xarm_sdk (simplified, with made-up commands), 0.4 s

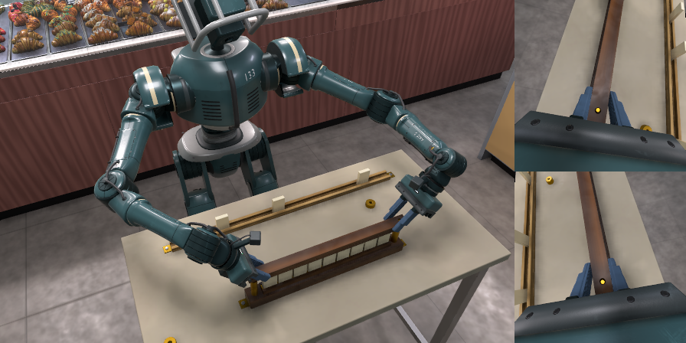R 580 -100 968, 0 62 -79, 100 0 0, 29. L 579 278 968, 0 -62 -79, -100 0 0, 29. Base. Camera 1137 -306 1834, -69 26 -67, 37 93 -3
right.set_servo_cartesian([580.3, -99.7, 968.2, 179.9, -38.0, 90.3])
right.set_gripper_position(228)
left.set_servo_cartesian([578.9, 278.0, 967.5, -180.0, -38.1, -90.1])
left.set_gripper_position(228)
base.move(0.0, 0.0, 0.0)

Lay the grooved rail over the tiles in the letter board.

right.set_servo_cartesian([581.0, -99.8, 952.7, 180.0, -38.3, 90.3])
right.set_gripper_position(146)
left.set_servo_cartesian([579.9, 277.9, 950.9, -180.0, -37.8, -89.6])
left.set_gripper_position(148)
base.move(0.0, 0.1, 0.0)
